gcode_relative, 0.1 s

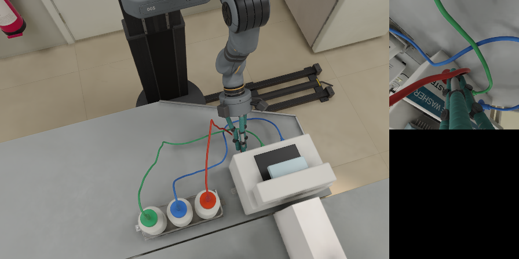R 567 152 63, 66 -2 -75, -75 1 -66, 11. Base. Camera 840 -96 1023, -37 11 -92, 30 95 -1

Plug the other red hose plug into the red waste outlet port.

G91 G1 X4.9 Y-0.4 Z0.5 A0.1 B-0.5 C0.0 S0.0
